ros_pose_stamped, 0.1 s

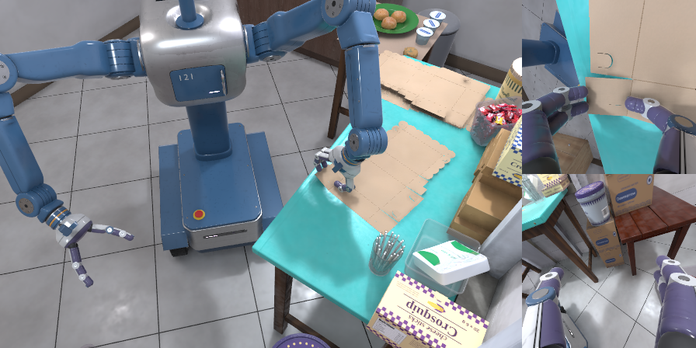R 589 -301 678, 59 65 -48, 63 -74 -24, 126, tips 0 -75 146, 12 74 147, -12 74 147. L 463 328 714, -31 -19 -93, 79 48 -37, 47, tips 0 29 131, 12 -34 135, -12 -34 135. Camera 1124 27 1618, -61 9 -78, 17 98 -2
right_pose: {position: {x: 0.5886, y: -0.3009, z: 0.6778}, orientation: {x: -0.826, y: -0.238, z: -0.435, w: 0.268}}
right_gripper: {position: 0.1261}
right_thumb: {thumb_x: 0.0000, thumb_y: -0.0749, thumb_z: 0.1456}
right_index: {index_x: 0.0115, index_y: 0.0736, index_z: 0.1467}
right_middle: {middle_x: -0.0115, middle_y: 0.0736, middle_z: 0.1467}
left_pose: {position: {x: 0.4628, y: 0.3275, z: 0.7139}, orientation: {x: -0.481, y: -0.857, z: 0.163, w: 0.091}}
left_gripper: {position: 0.0466}
left_thumb: {thumb_x: 0.0000, thumb_y: 0.0292, thumb_z: 0.1312}
left_index: {index_x: 0.0115, index_y: -0.0344, index_z: 0.1354}
left_middle: {middle_x: -0.0115, middle_y: -0.0344, middle_z: 0.1354}

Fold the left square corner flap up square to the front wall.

right_pose: {position: {x: 0.5894, y: -0.2997, z: 0.6773}, orientation: {x: -0.825, y: -0.239, z: -0.435, w: 0.268}}
left_pose: {position: {x: 0.4635, y: 0.3281, z: 0.7129}, orientation: {x: -0.474, y: -0.841, z: 0.227, w: 0.129}}
left_gripper: {position: 0.0276}
left_thumb: {thumb_x: 0.0000, thumb_y: 0.0241, thumb_z: 0.1280}
left_index: {index_x: 0.0115, index_y: -0.0247, index_z: 0.1294}
left_middle: {middle_x: -0.0115, middle_y: -0.0247, middle_z: 0.1294}
